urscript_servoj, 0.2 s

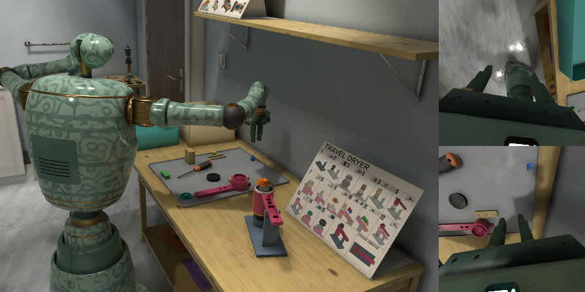R joints 90 83 -75 81 127 -117 -18, 439 -587 166, 0 -1 -100, 82 -58 1, 26. L joints 107 64 -86 116 139 -121 105, 439 302 210, 0 0 -100, 19 -98 0, 80. Torso joints 274. Base. Camera -1181 -875 792, 89 25 -38, 28 -96 3
servoj([1.5737, 1.4406, -1.3016, 1.4110, 2.2093, -2.0387, -0.3056]) # right
rq_move(195) # right
servoj([1.8687, 1.1237, -1.4955, 2.0311, 2.4263, -2.1153, 1.8323]) # left
rq_move(69) # left
set_torso([0.274])
set_base([0.000, 0.000, 0.0000])

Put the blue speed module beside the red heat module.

servoj([1.5715, 1.4446, -1.3014, 1.4101, 2.2082, -2.0321, -0.3137]) # right
servoj([1.8725, 1.1208, -1.4973, 2.0354, 2.4288, -2.1178, 1.8406]) # left
set_base([0.005, 0.008, 0.0503])
